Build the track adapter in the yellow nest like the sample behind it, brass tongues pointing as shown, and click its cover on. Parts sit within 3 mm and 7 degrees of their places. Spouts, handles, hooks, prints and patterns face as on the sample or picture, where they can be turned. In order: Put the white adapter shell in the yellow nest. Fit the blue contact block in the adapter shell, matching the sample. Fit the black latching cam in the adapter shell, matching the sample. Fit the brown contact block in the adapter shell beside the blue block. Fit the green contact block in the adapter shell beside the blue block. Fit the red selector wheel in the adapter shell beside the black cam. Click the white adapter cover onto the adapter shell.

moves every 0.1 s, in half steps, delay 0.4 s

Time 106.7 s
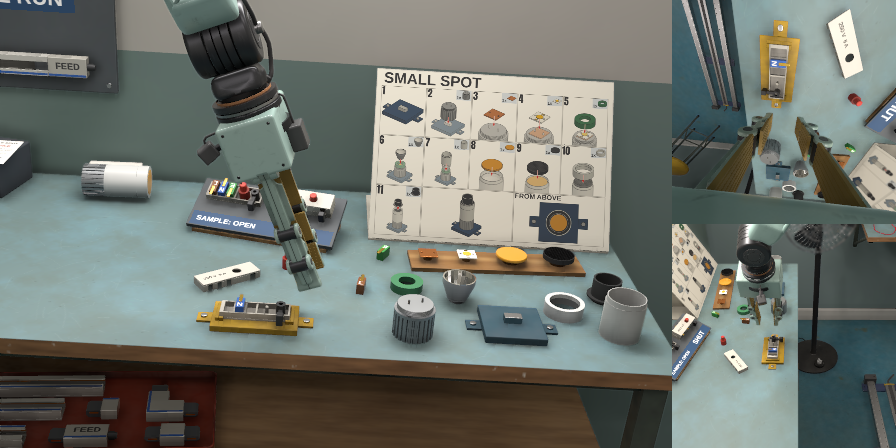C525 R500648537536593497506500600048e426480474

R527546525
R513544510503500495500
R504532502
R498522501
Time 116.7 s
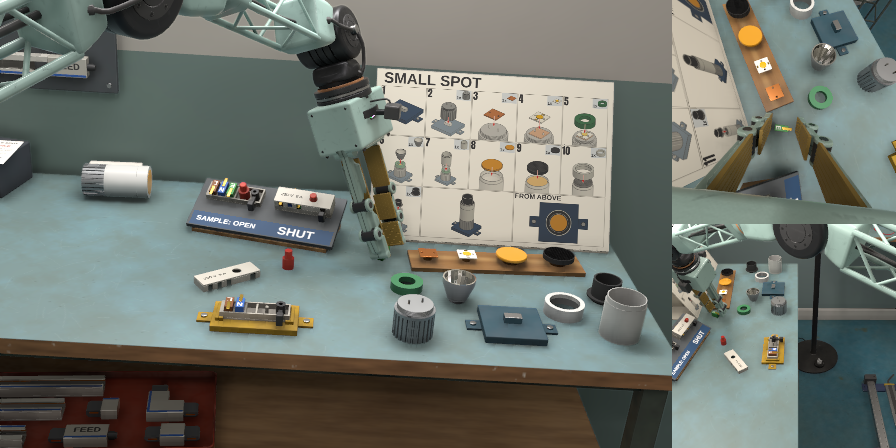C525 R529660585534592482453500412048e441546504

hold
R500500500500500500496
hold
R500492500
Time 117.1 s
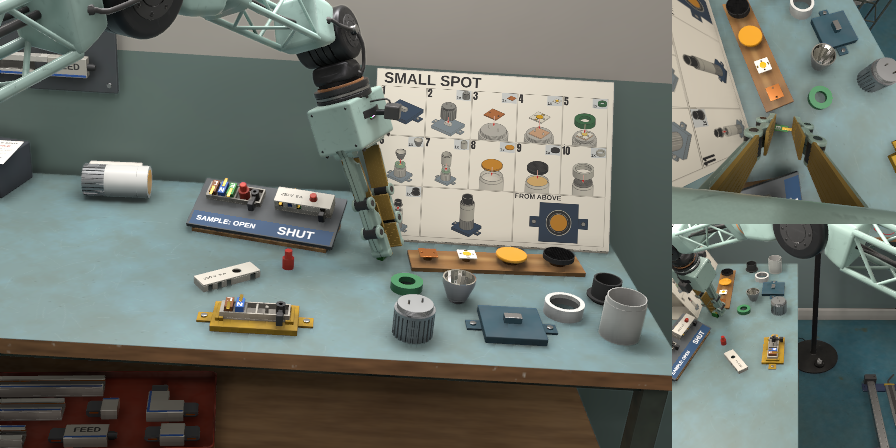C525 R529660585534592482453500412033e441546504

R498480497500498500500
R486460485500496500500
R472446471500492500500
R457450455500490503500
R447464442500488503500
R443478433498486504500
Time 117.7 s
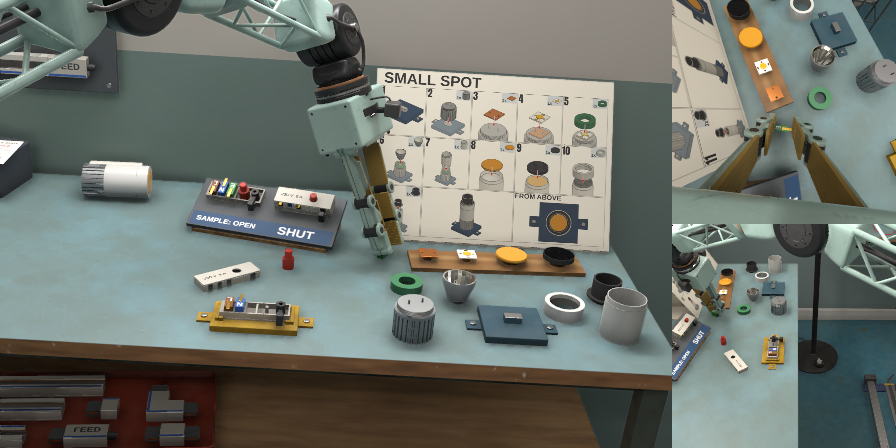C525 R528658585534592482454500411033e440544504

R435486426497484505500
R431494422498482507500
R427500413497482505500
R418498404497480505500
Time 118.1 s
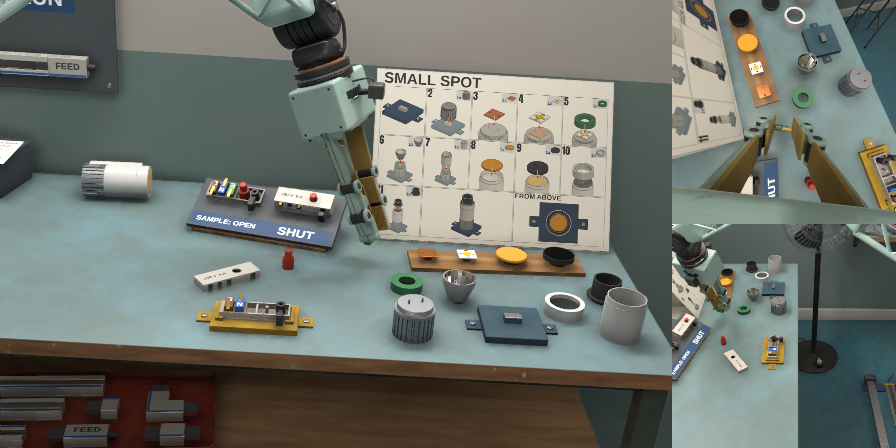C525 R521649576537592486461502408033e435519497

R414500403495478504500
R414500400495478504500
R419502406495480504500
R428506414495484504500
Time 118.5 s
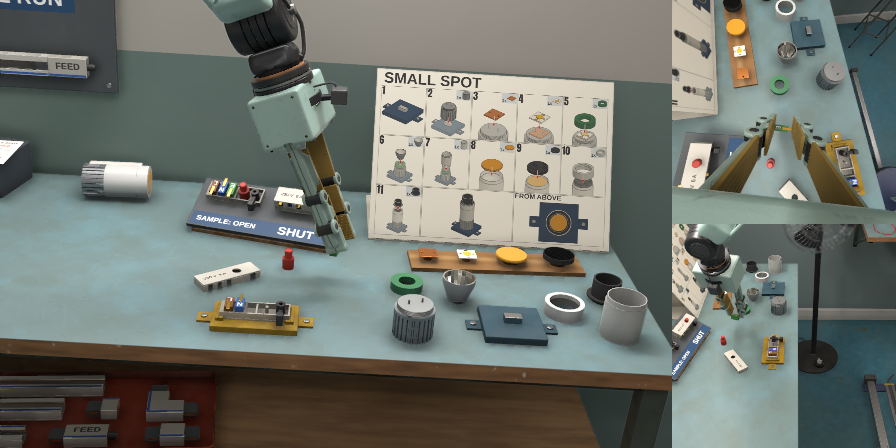C525 R506647560538592492475502403033e427496487

R444512435495488504500
R466518456494492502500
R486518478494496502500
R497516492
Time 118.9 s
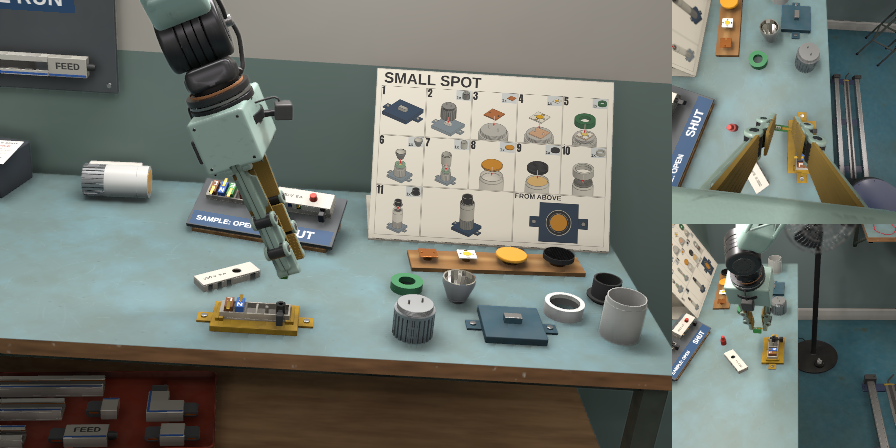C525 R488647539539592499492503400033e418477476

hold
hold
R503500500
hold
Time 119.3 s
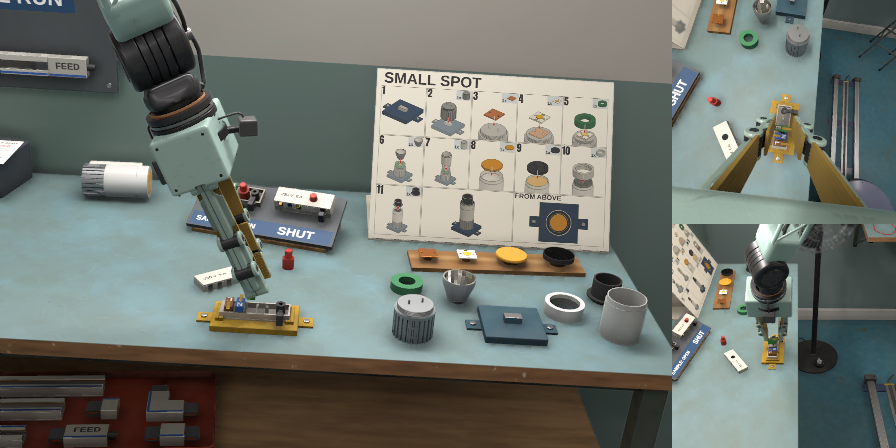C525 R479650529539592501500501400033e415472473

hold
hold
R500504500
R500510500
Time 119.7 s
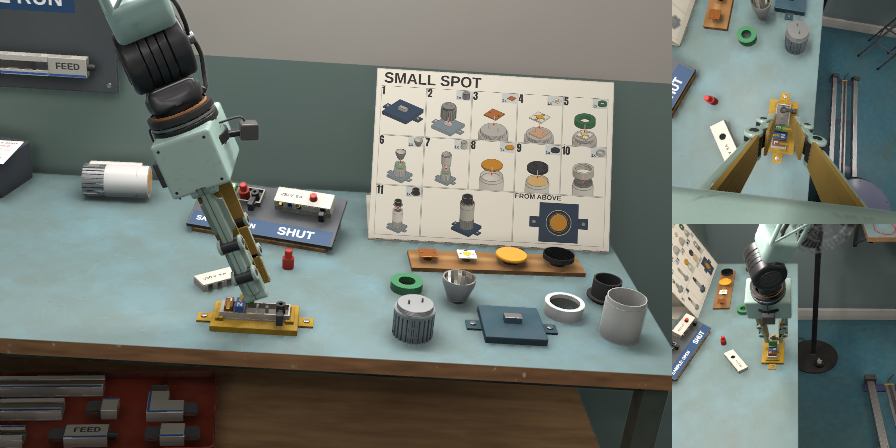C525 R479651529538592500500500400033e415473474

R500516500
R500516500
R500516500
R500516500
R500514500
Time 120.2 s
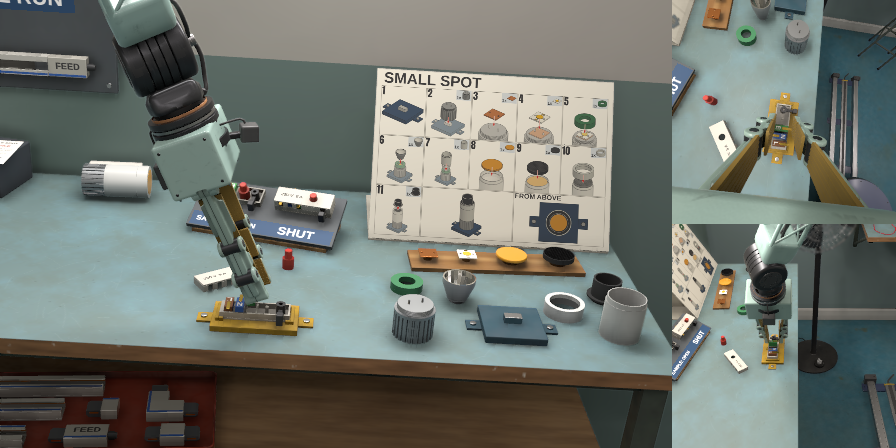C525 R479652529538592500500500400033e416474474

R500510500
R500506500
hold
hold
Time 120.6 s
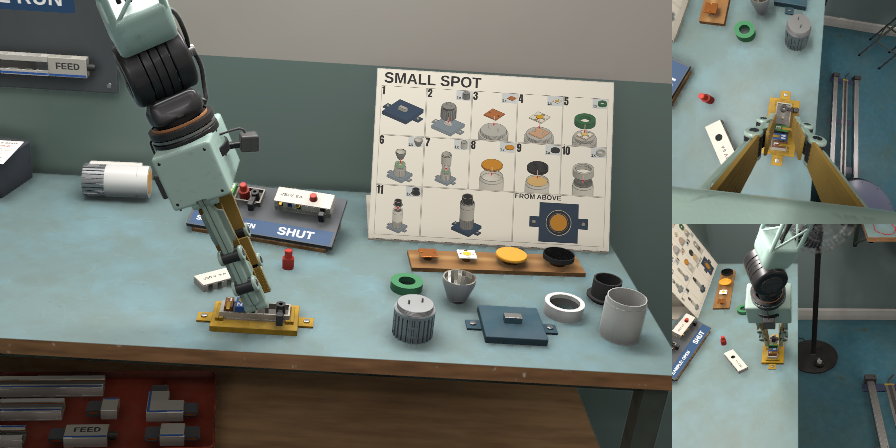C525 R479655529538592500500500400033e417476476

R500500500
hold
hold
hold
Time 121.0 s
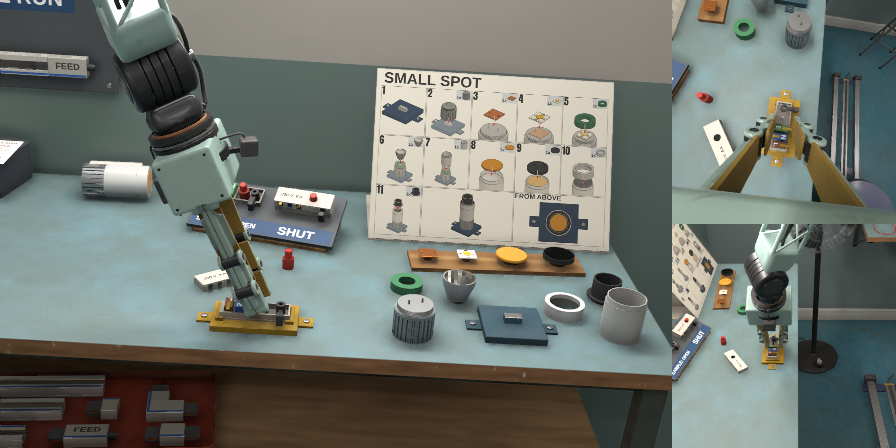C525 R479657529539592500500500400033e417477476

R500500500500500500510
R500500500500500500507
hold
hold
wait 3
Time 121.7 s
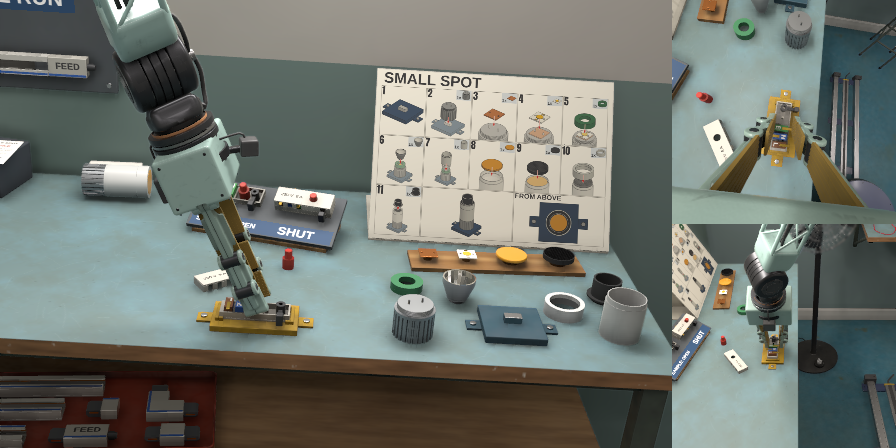C525 R479657529539592500500500400033e417477476

hold
R500498500
R501492502
R502482506
R505470519
R509468541500496500500
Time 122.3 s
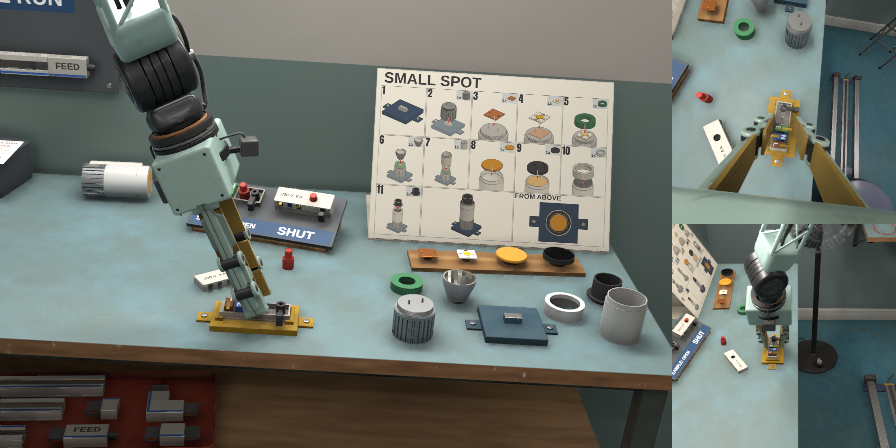C525 R479657529539592500500500400040e417477476

R517478570500494500500
R523492594500492500486
R525500610500492500500
R527500616502490499500
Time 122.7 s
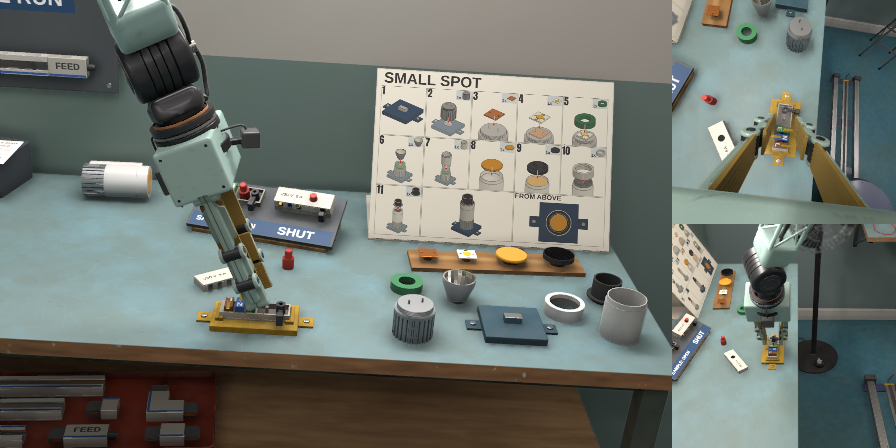C525 R479653530539592500500500400040e416475475

R527500613503490498500
R525504600503490498500
R519512574505492496500
R513524549505494496500
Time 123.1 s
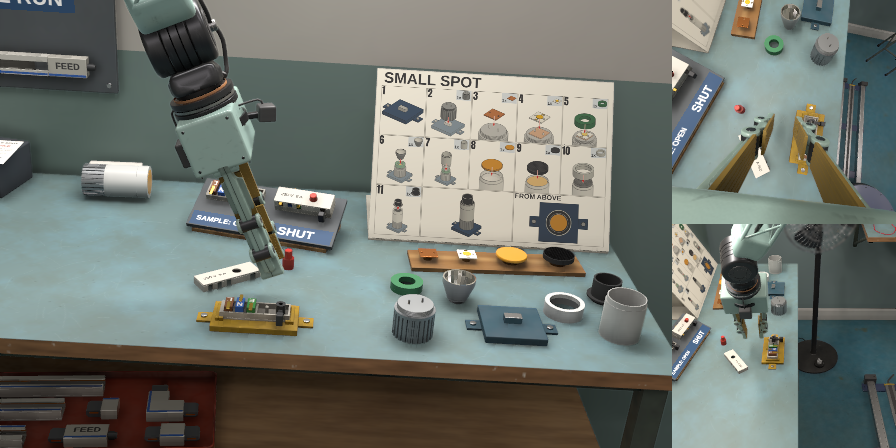C525 R484650548538593501504499400036e416481481

R507532522
R505532509
R500524500
R500512500
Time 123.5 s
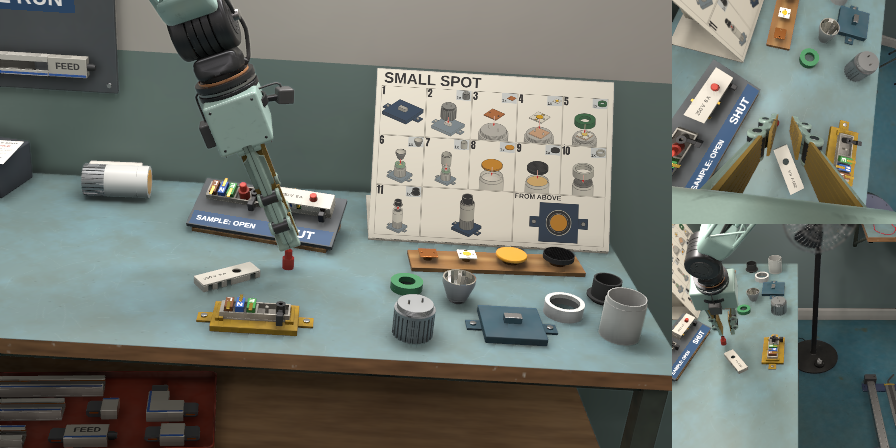C525 R488651569537593502510498401026e418492490

hold
R500500500
hold
R500500500
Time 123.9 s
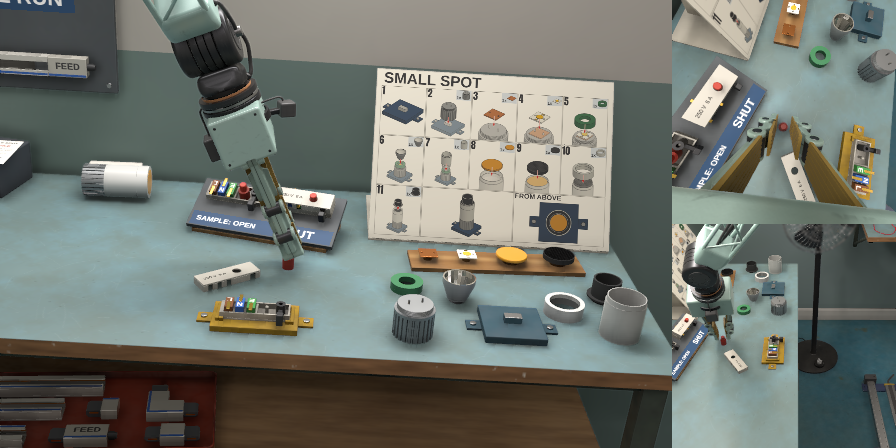C525 R489657572538592504511499401026e419497493

R500500500500500500483
hold
R500500500
hold
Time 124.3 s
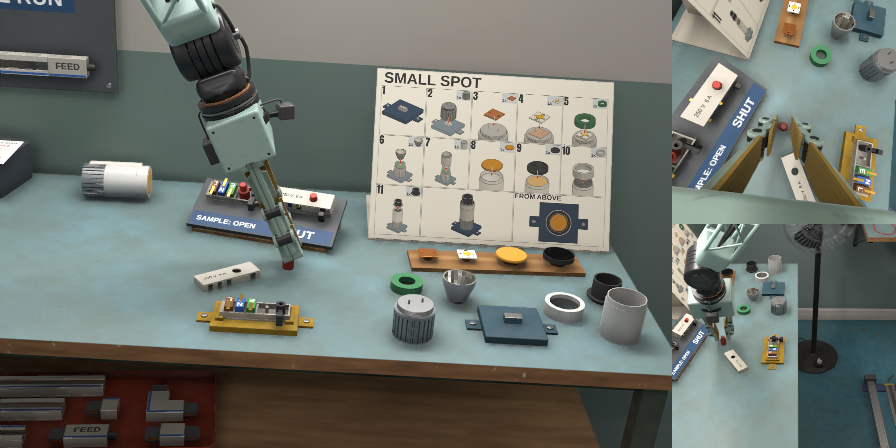C525 R489658572538592504512500401026e419497493

hold
hold
R500498500
R500490500
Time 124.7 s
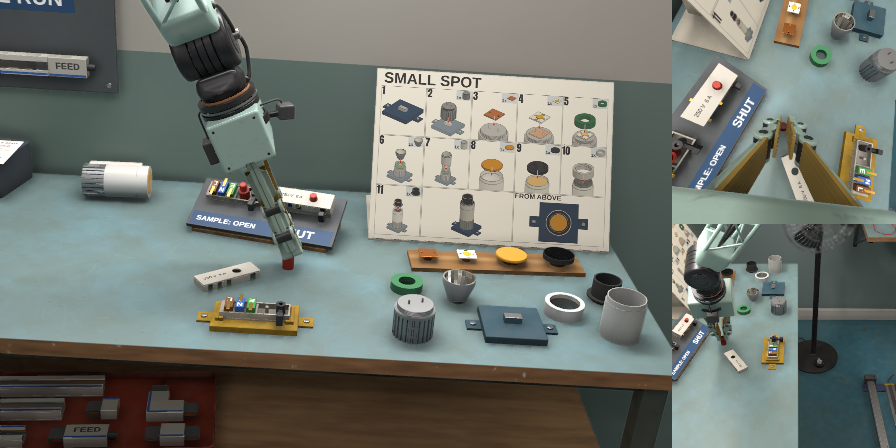C525 R489658572538592504512500401011e419497493

R499474493
R496454475
R493446452501502502500
R491452426501506502500
R489468402498508501500
R485486387497508502500
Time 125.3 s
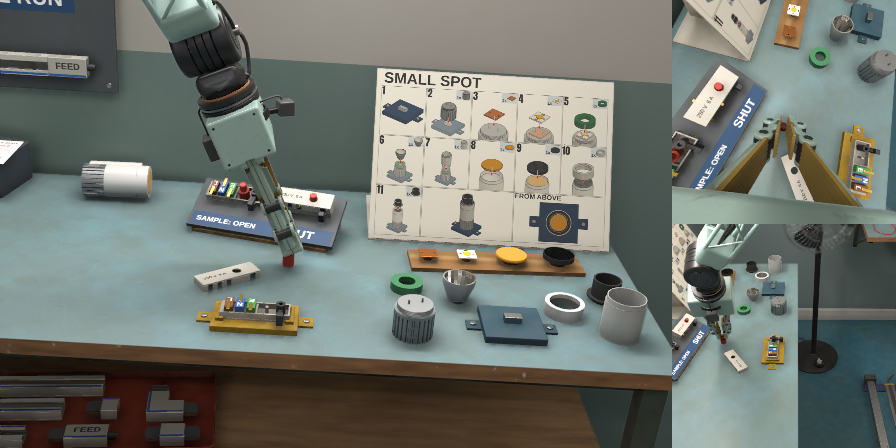C525 R489655572538592504512500401011e418495492

R486496384497508502500
R486504391496508501500
R489508407496508501500
R493514432
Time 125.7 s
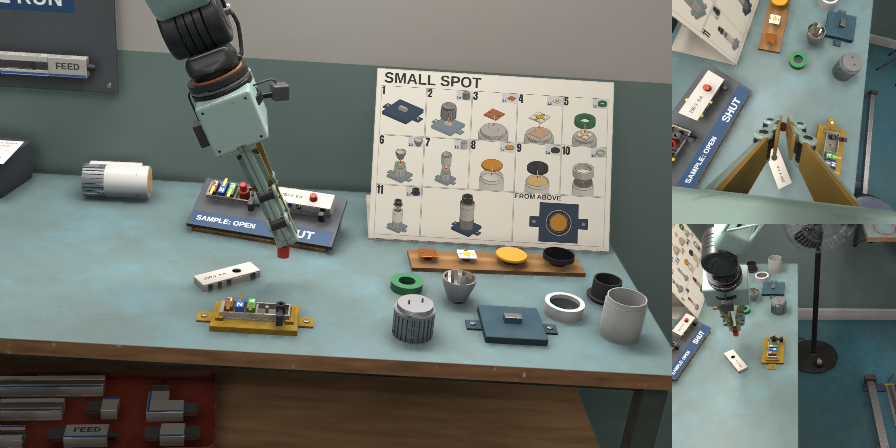C525 R487646557539592505509501400011e416482482

R497518457496504501500
R498516481
R499510496
hold
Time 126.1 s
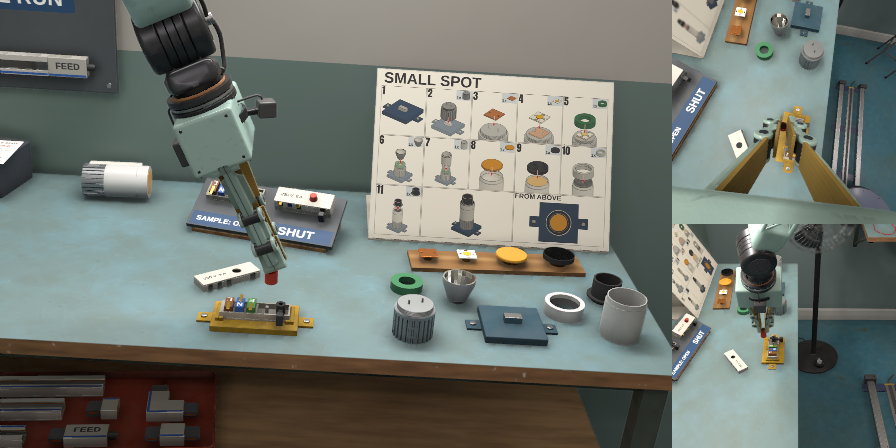C525 R484646535539592504505502400011e416472472

R500502500
hold
hold
R500506500
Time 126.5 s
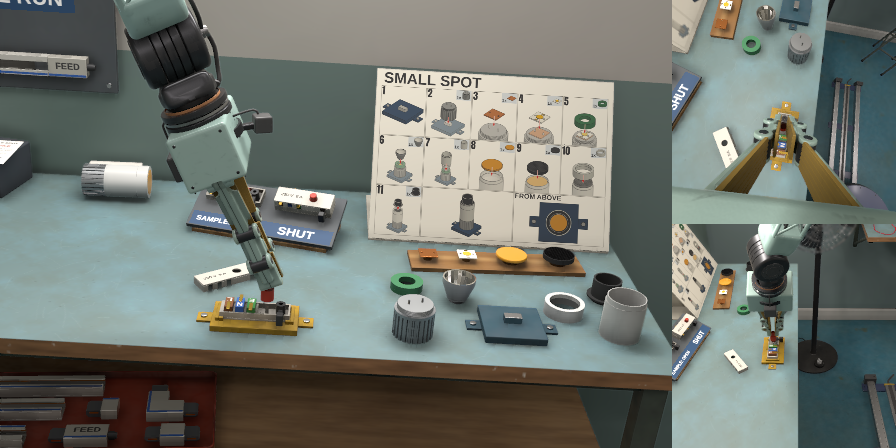C525 R483648530539592502503501400011e417472471

R500510500
R501516502
R500516500
R500516500
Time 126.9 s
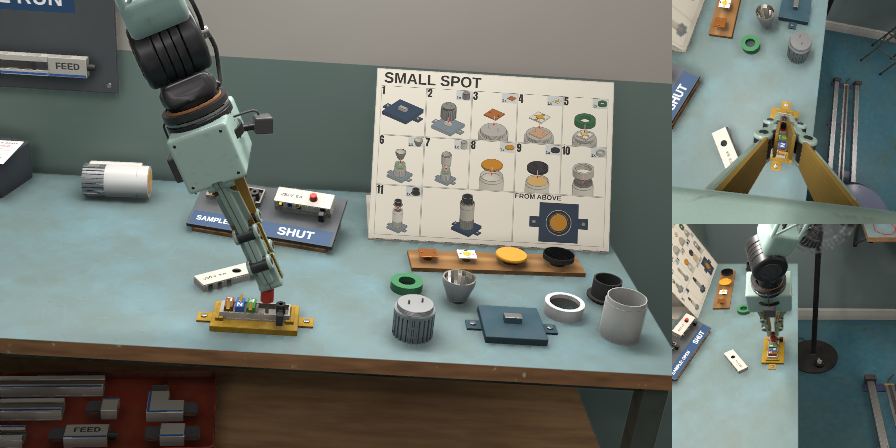C525 R483649530539592501503500400011e417473472

R500516500
R500514500
R500514500
hold
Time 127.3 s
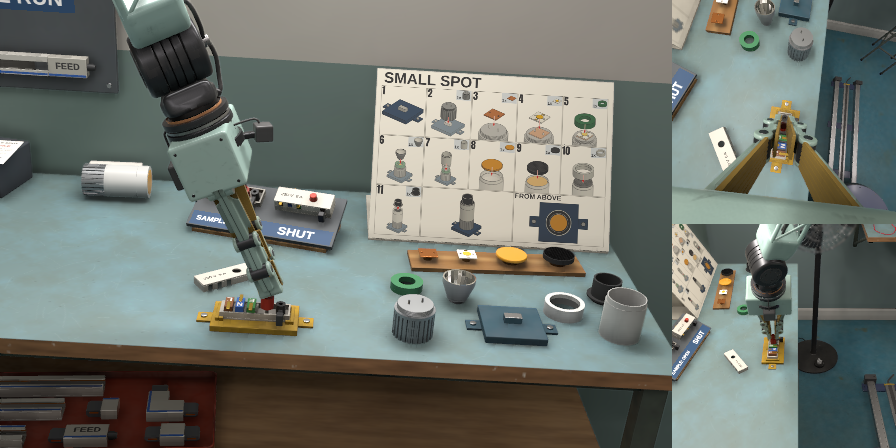C525 R484652530538592501503500400011e418475473

hold
R500500500
hold
hold
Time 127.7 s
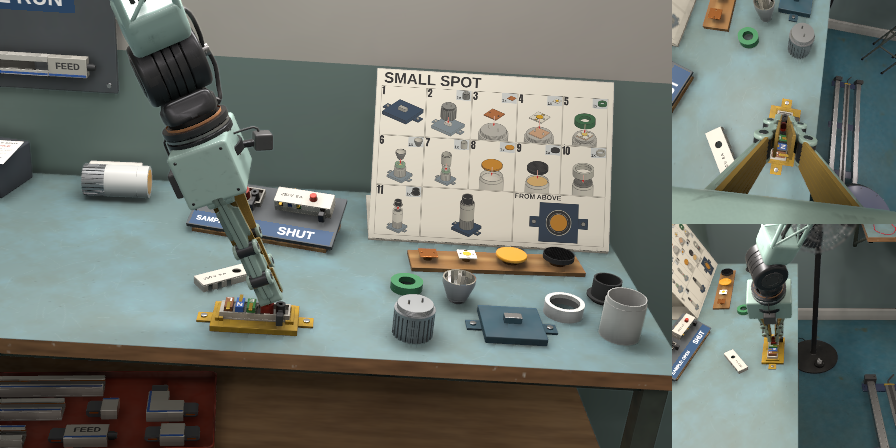C525 R484654530539592501503500400011e419476475

hold
R500500500500500500507
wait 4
R500496500
R500488500
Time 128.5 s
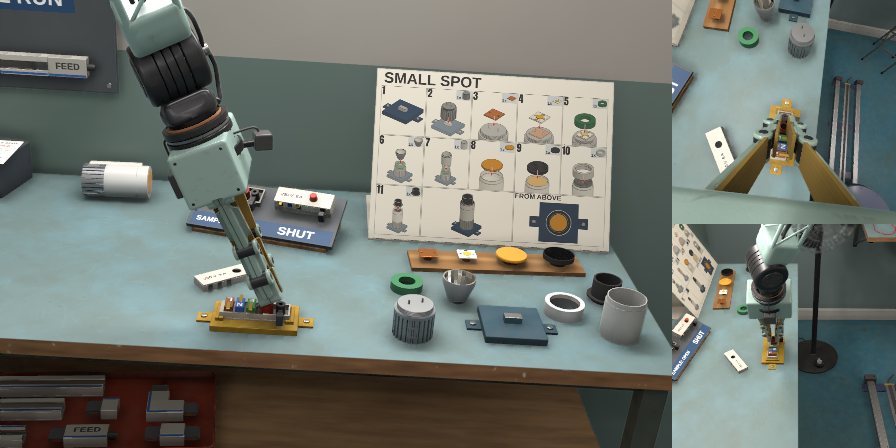C525 R484654530539592501503500400016e419476475

R498476504501498502500
R494468512500494503500
R487472528500484503500
R475486550500474503529
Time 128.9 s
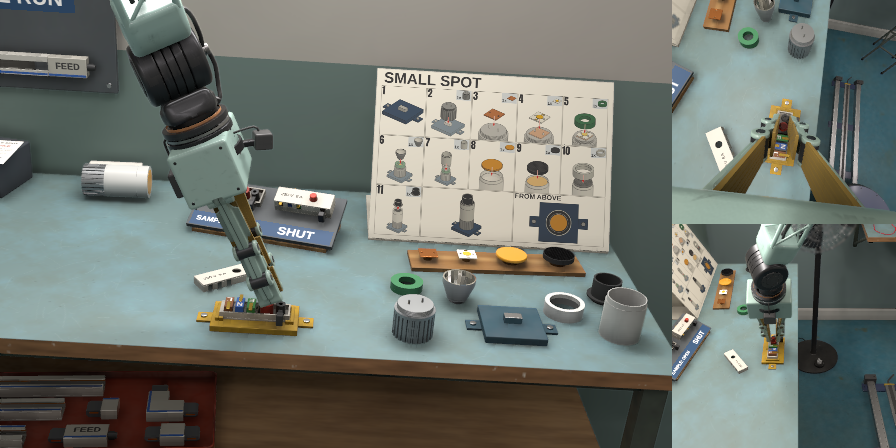C525 R484654530539592501503500400018e419476474

R466498570500462503500
R457502584500454503500
R457506587500450503500
R457516584501452502500
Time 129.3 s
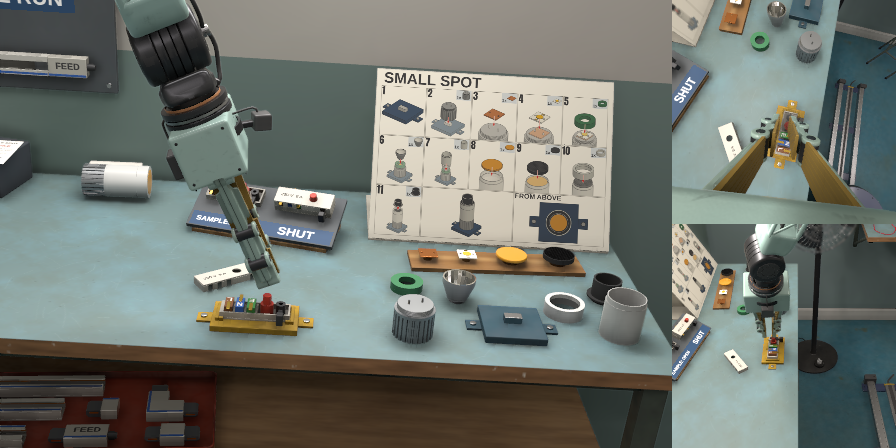C525 R482648534537593504511500401018e417473472

R467532569503462500500
R477544548504472499500
R488548527506484501500
R494546512
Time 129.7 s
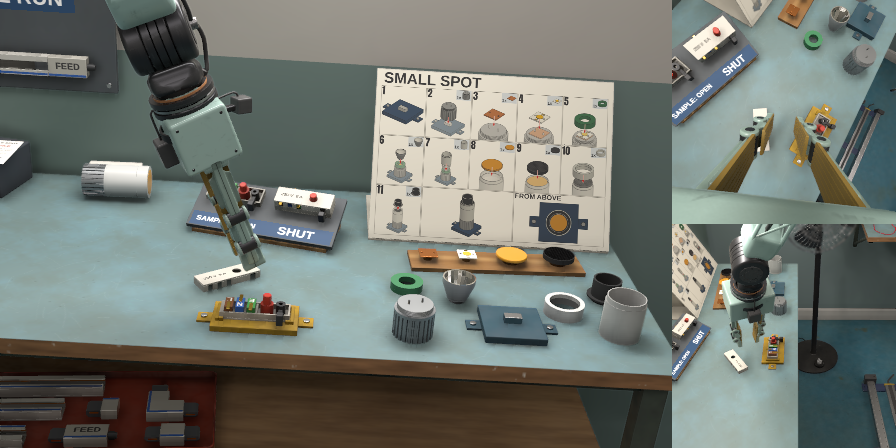C525 R473649551533594514543499410047e413475476

R500534503503498500500
R500520500
hold
hold
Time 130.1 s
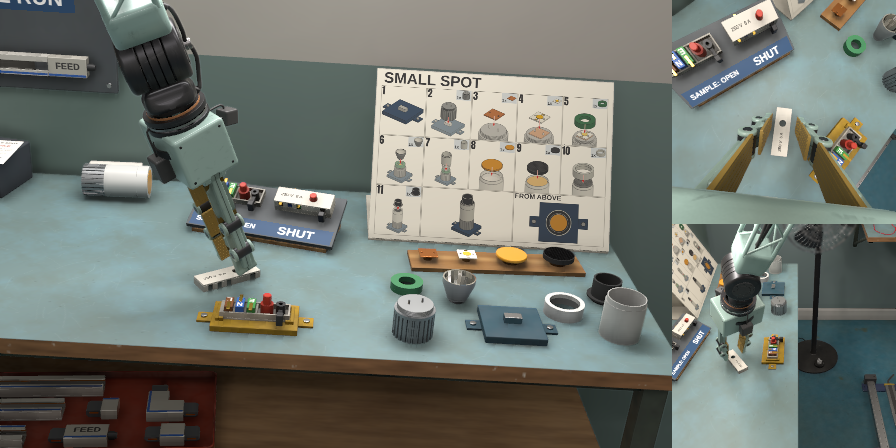C525 R468658560530593520557499418047e413481482

hold
R500500500500500500479
R500502500
hold
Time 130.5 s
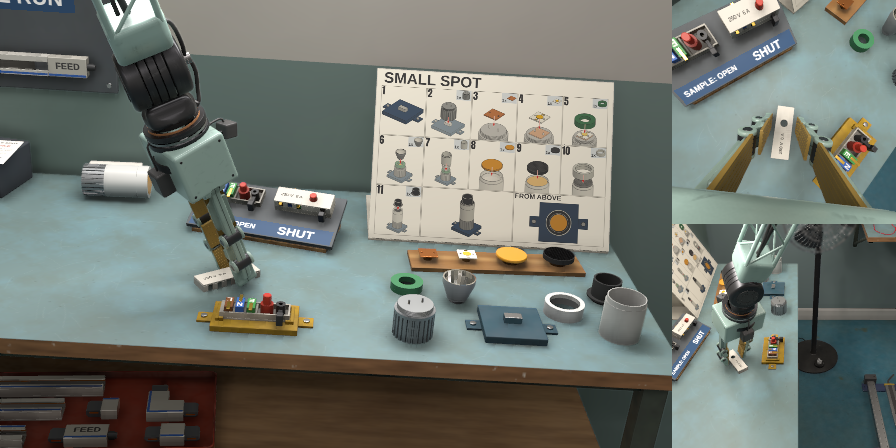C525 R468662560530593521558500418047e414484485

hold
hold
hold
R500498500500500500493
R500492500
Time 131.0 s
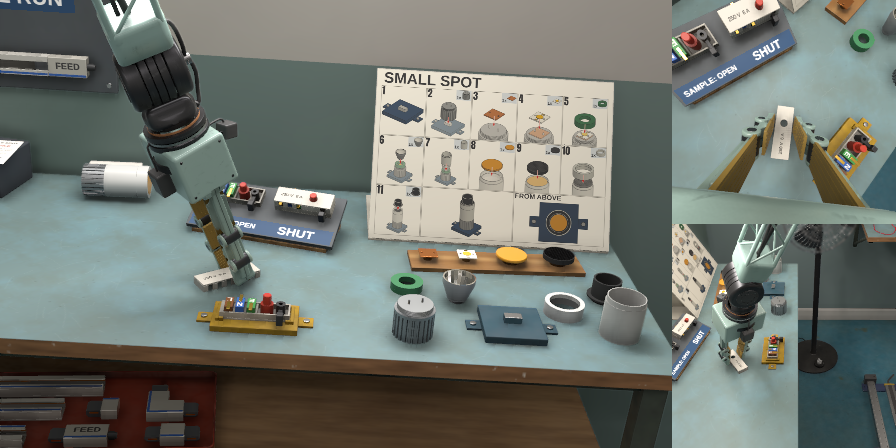C525 R468662560530593521558500418033e414484485

R500484497
R505466486500506503500
R512448473500516503500
R520446451500528503500
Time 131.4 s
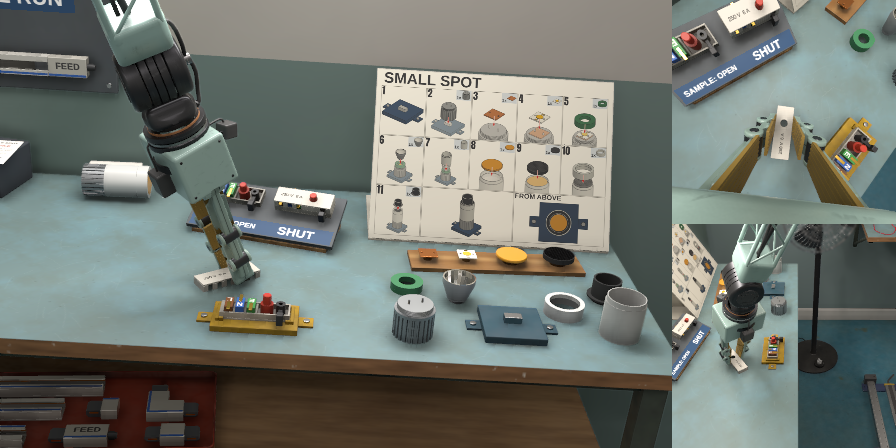C525 R468662560530593521558500418032e414484485

R529458434497540502500
R540476418496548501500
R541490410496552501500
R539500416498550497500
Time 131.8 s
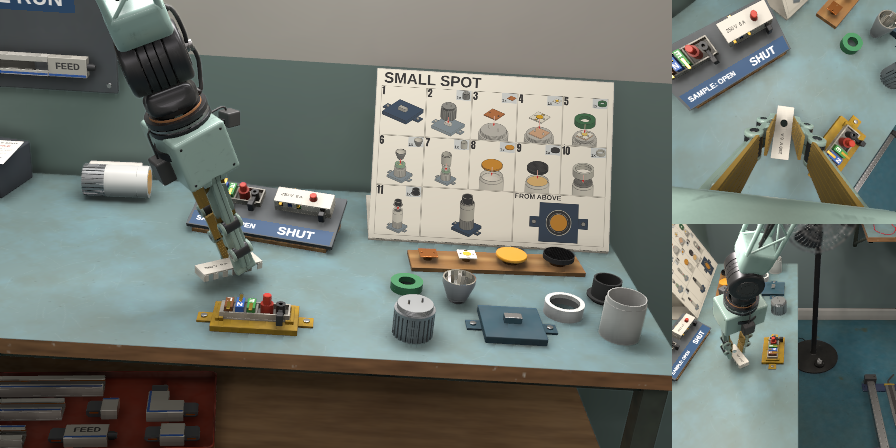C525 R470655557530593520553501415032e413479480

R533502429498544497500
R525502450496530495500
R515502470496518498500
R506502485496510498500
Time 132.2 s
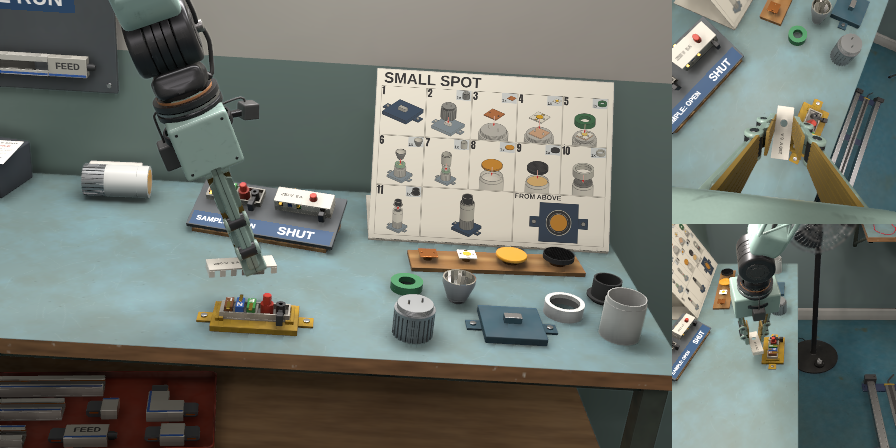C525 R477649541533594510524501403032e415473473

hold
R500500500
hold
hold
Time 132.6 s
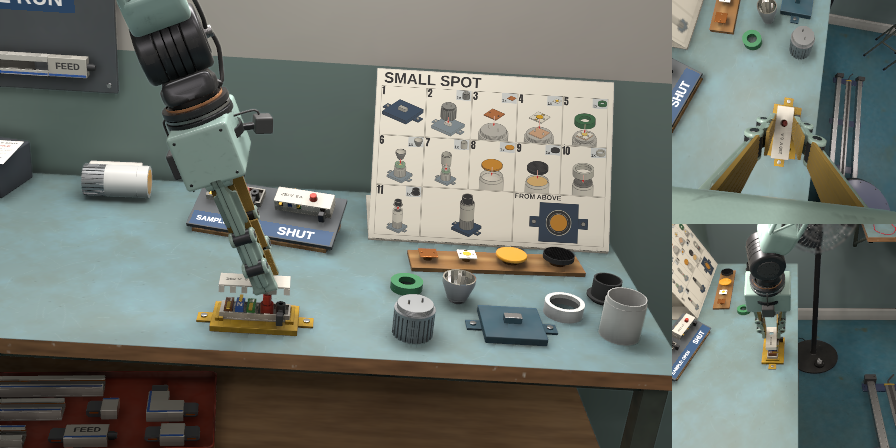C525 R482649530536593501501501400032e418473471

R500504500
R500510500502500499500
R501516502
R500518500
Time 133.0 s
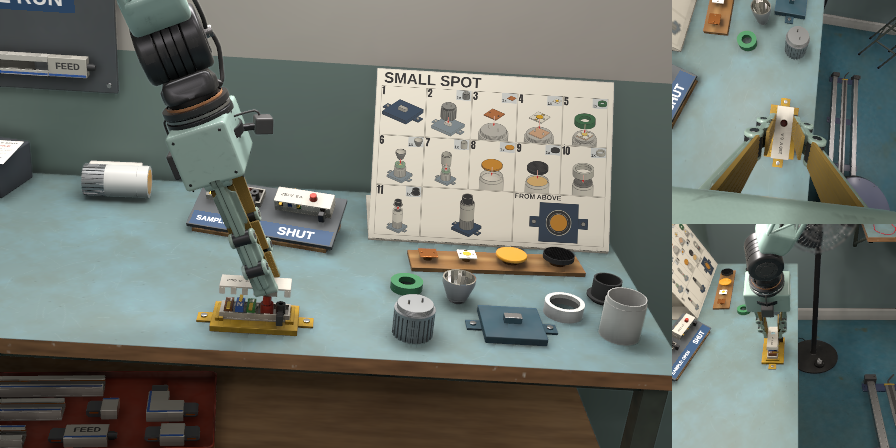C525 R482649530536593499499500400032e417473472

R500518500
R500518500
R500516500
R500514500
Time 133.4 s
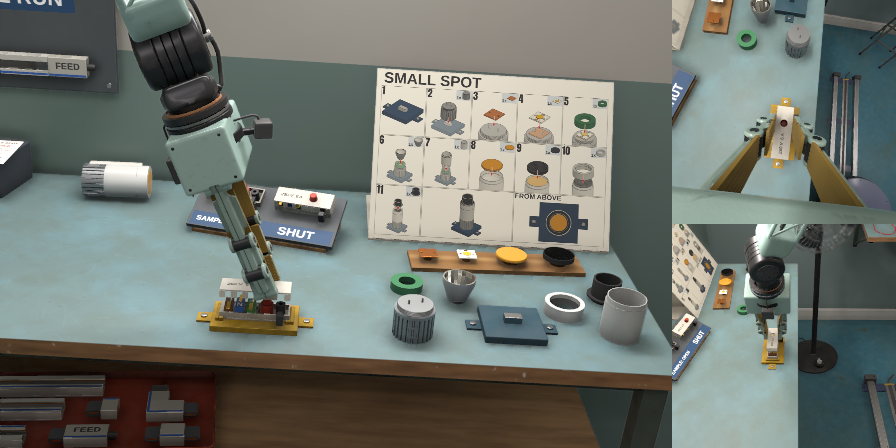C525 R482651530537593500499500400032e418474473

hold
R500502500
hold
hold
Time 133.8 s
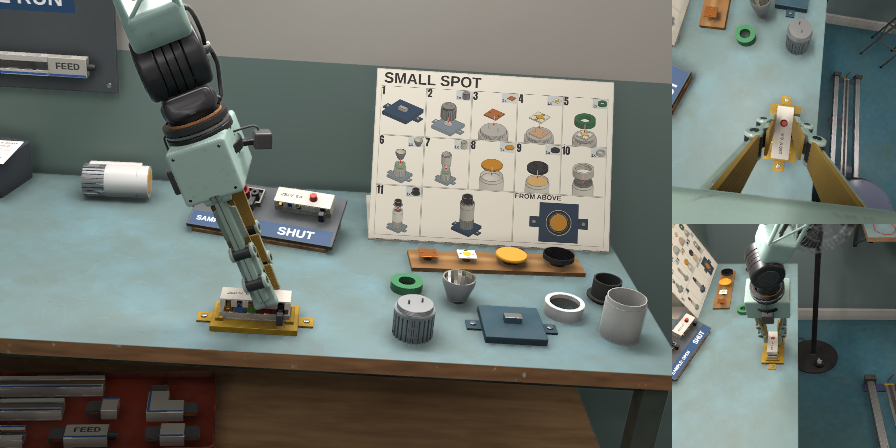C525 R482654530537593500499500400032e419477475

R500504500
R500508500
R500512500
R500516500
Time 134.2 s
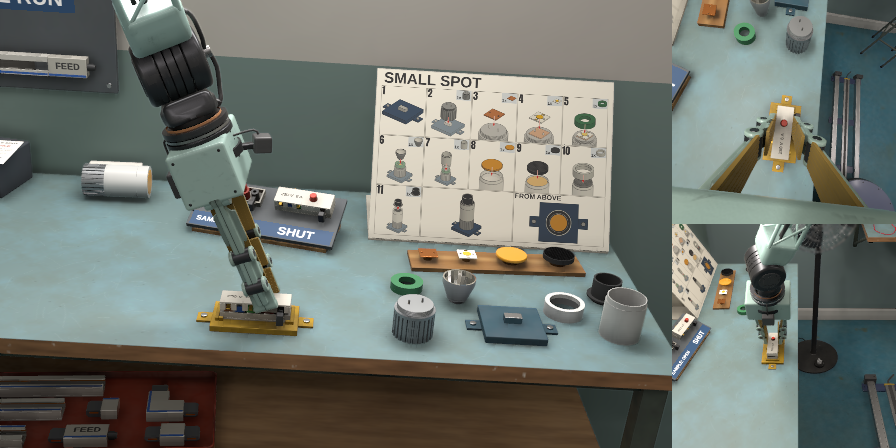C525 R482655530537593500499500400032e419477475

R500524500
R500530500
R500536500
R500538500
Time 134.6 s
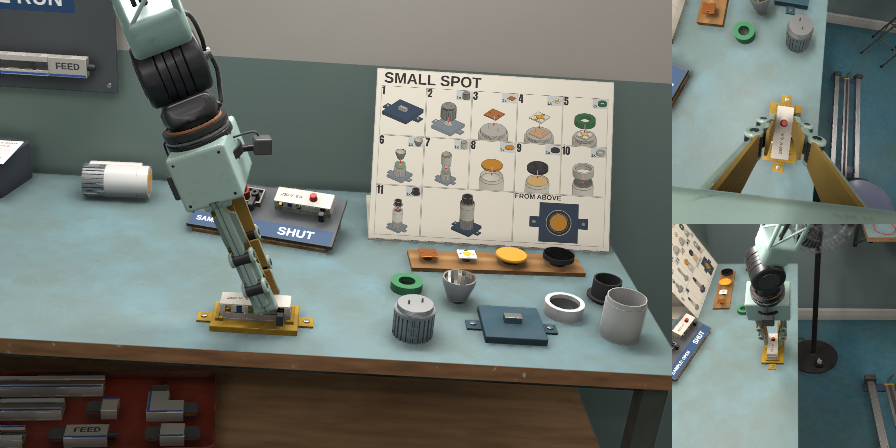C525 R482656530537593500499500400032e420478476

R500538500
hold
R500528500
R500518500
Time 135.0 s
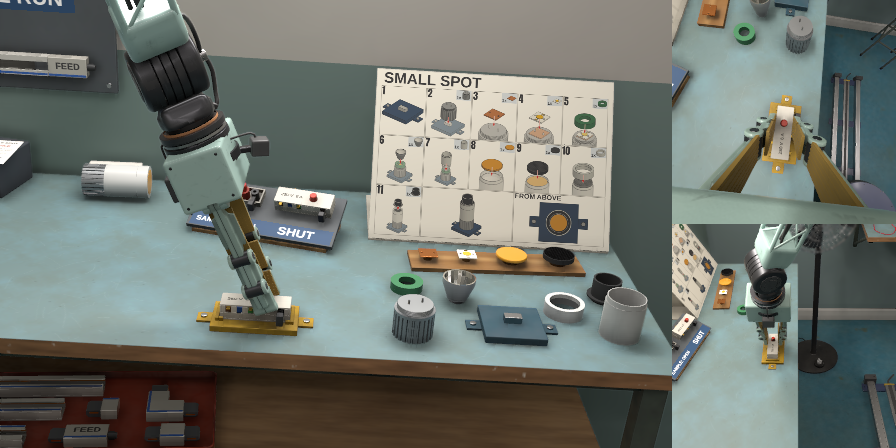C525 R482656530538592500499500400032e419478476

R500508500
R500500500
R500494500
R500492500
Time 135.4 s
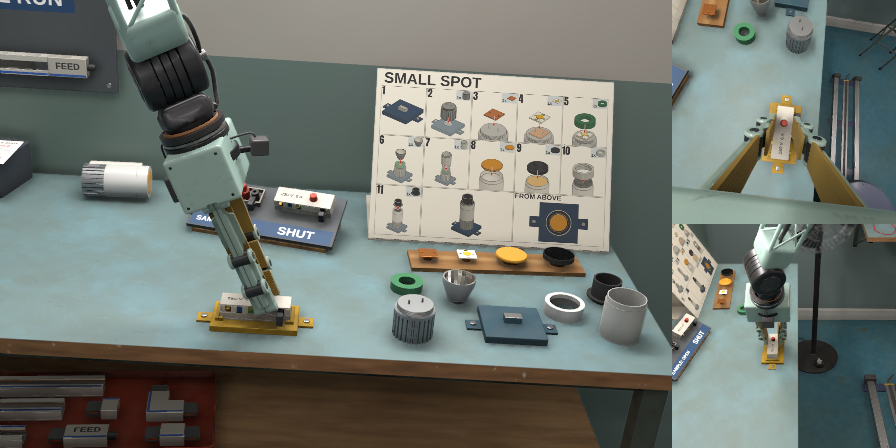C525 R482656530538592499499500400032e419478476

R500494500501500502500
hold
hold
R500504500
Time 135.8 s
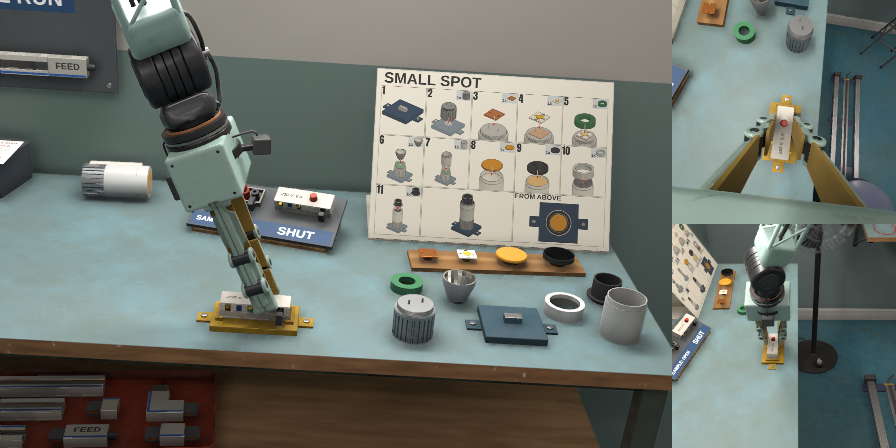C525 R482656530537593500499500400032e419478476

R500508500
R500508500
R500504500500500500510
R500504500500500500507
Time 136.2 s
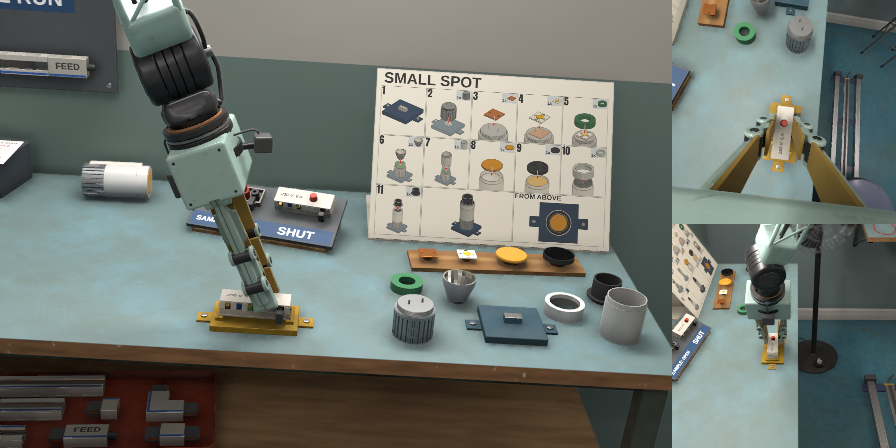C525 R482655530536593500499500400032e419477475

hold
hold
hold
R500494500
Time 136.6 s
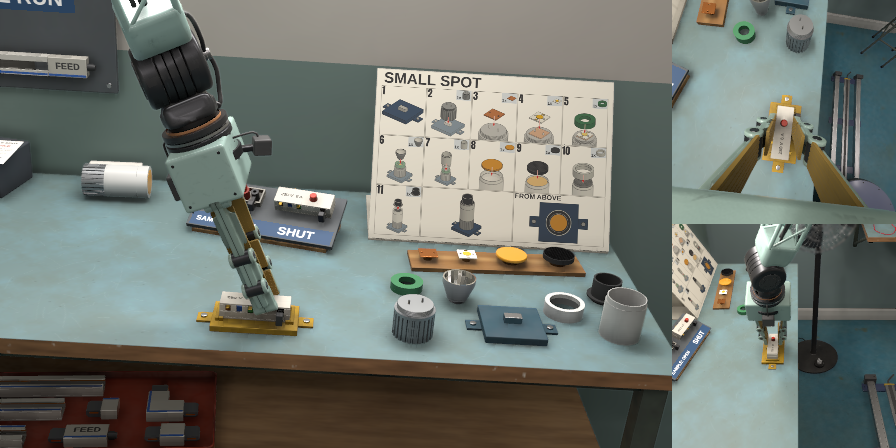C525 R482656530537593500499500400034e420478476

R499484498
R496462495
R491442492
R482422481
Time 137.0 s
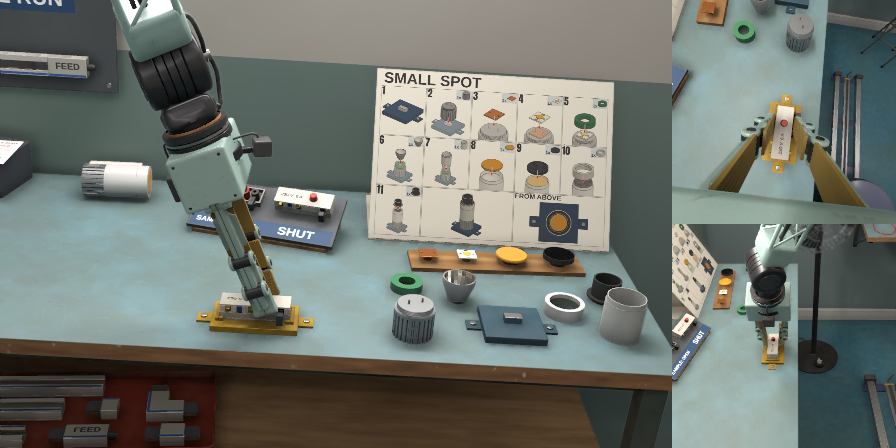C525 R482657530537593500499500400039e420478476

R478410472
R474416467
R475432471
R482458481
